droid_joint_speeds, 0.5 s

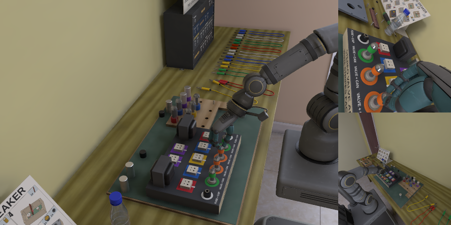R joints -32 -14 -7 137 19 22 -30, 358 183 107, 1 0 -100, 77 64 1, 6, tips 13 29 104, 17 48 104, 3 49 106. Torso joints 460. Base. Camera 194 988 781, 32 -77 -55, -94 -35 -5

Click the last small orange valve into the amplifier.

[0.14, -0.05, 0.00, -0.19, -0.14, 0.23, 0.13, 0.53, 0.000, -0.028, 0.000, 0.000, 0.021, -0.001, 0.000, 0.028, -0.001, 0.001, 0.000, 0.000, 0.000]
